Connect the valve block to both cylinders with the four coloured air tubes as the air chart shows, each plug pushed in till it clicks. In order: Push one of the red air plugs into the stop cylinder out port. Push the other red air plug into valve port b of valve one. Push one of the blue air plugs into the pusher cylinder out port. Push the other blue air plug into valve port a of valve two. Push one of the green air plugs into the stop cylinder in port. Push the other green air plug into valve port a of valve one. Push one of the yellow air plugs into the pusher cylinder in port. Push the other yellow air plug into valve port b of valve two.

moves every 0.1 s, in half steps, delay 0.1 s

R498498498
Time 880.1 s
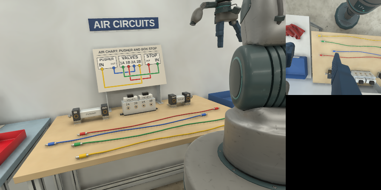C514 R592498442500600500400500496090e566417352

B504503500
B514511500
R496498500 B526522500
B536530500
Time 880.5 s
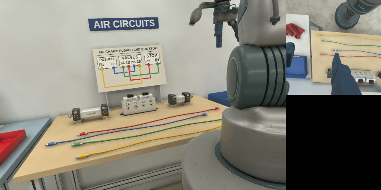C514 R590497445500600500400500496090e564417354

B540534500
B538532500
B530525500
B517514500
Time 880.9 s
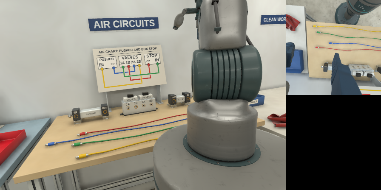C514 R575498461500600499400500496090e551417369

hold
hold
hold
hold
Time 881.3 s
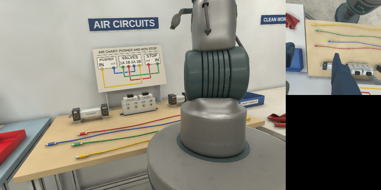C514 R574497462500600500400500496090e547417372

hold
hold
hold
R510516502500510502460
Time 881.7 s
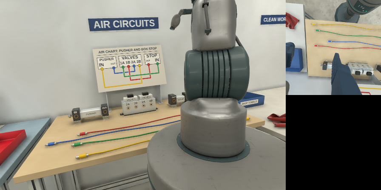C514 R573498463500600500400500496090e547417373

R522540509500524506460
R538570517502538510460
R549588521502548512500
R557602524503552512500
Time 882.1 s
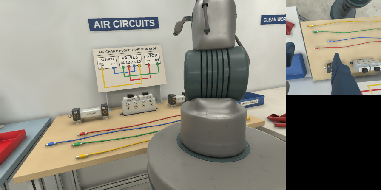C514 R579508465495600500401495515088e550419377

R560608527506552511460
R562610528507554510468
R562610527508554510500
R562610529509554509500
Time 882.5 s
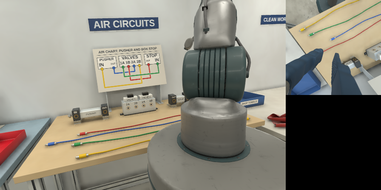C514 R592531471487599506415486551023e560426388

R561612530511554510500
R562610531513554507500
R560610532513554505500
R553606531513554503500
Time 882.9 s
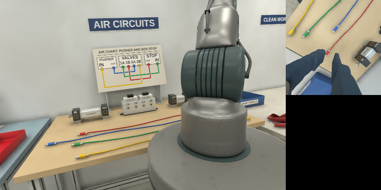C514 R605554478485597518441477577023e572436398

R545600530515552503500
R528578524512544503500
R515554516509532500500
R503526510505516498500
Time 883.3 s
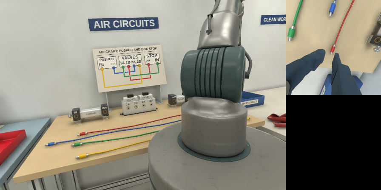C514 R613573484489595529471469590023e580446406

hold
hold
hold
hold
hold
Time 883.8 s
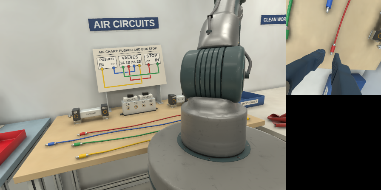C514 R613576485491595531474468591023e580448407

R497496497
R495494496
hold
hold
hold
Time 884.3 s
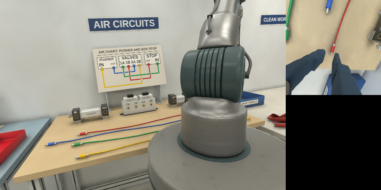C514 R612575484491595531474468591023e580447407

R493508502
R486522506
R480534510
R479538512
R482540511502500501500
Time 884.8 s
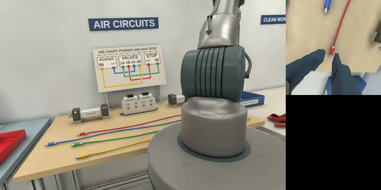C514 R610580486491595531474468591023e580450409

R486540510
R491532510
R494524506
R497514503
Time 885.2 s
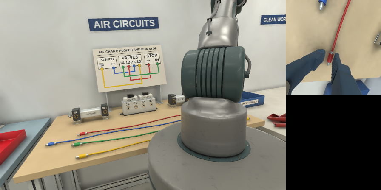C514 R608588489491594531474467591023e581455414

R497508501500500500494
R498502499
R498502499
R498502499
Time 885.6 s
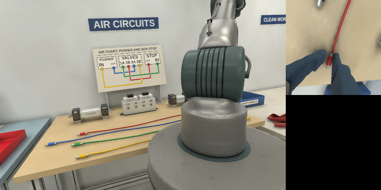C514 R607591490491595531474467591017e581457415

R498504499
R498504499
hold
R499500497
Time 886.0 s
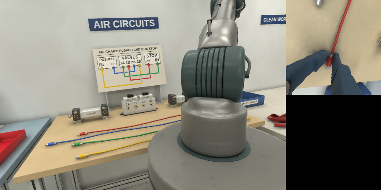C514 R607592490491595531474467591017e581458416

hold
R499500497500500500483
hold
hold
hold
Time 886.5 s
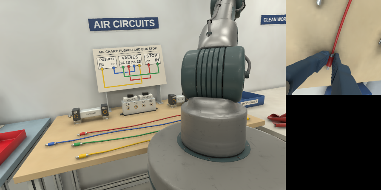C514 R608592490491595531475468591012e581459416

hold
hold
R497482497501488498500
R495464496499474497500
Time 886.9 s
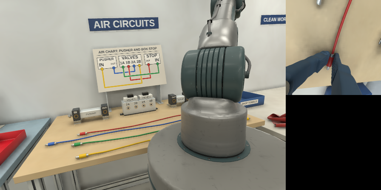C514 R607592490491595531474468591012e581459416

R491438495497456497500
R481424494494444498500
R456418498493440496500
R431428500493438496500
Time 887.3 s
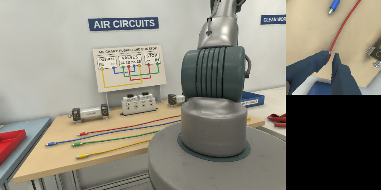C514 R605580489484596525445471578011e580454413

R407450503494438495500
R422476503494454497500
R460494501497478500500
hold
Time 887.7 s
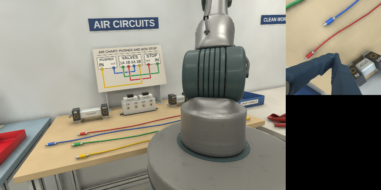C514 R590572490480597514420476554000e571449413

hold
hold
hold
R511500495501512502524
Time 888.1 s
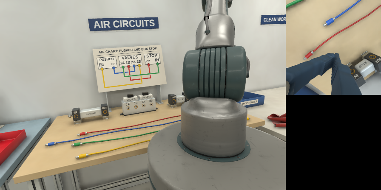C514 R590572490479597514420475554000e571449413

R531502492501524502500
R553506489504540502500
R566508488505550504500
R573508486507556505500
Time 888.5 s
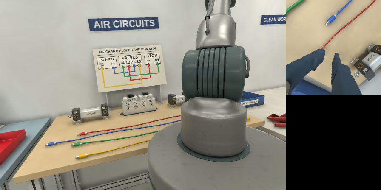C514 R597573489481596520433473569024e574449412

R570508486507556504500
R557506488506546502500
R539504491504534500500
R521500495503518499500
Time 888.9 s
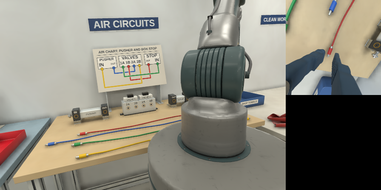C514 R611575486487595529462468587024e580449409

hold
hold
hold
R491510501
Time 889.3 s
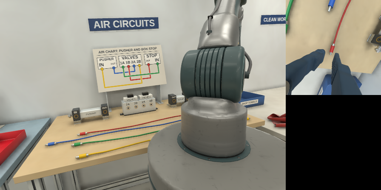C514 R613576486488594531466467588024e581449408

R483522504
R478536506
R479540509
R481542509500500500500
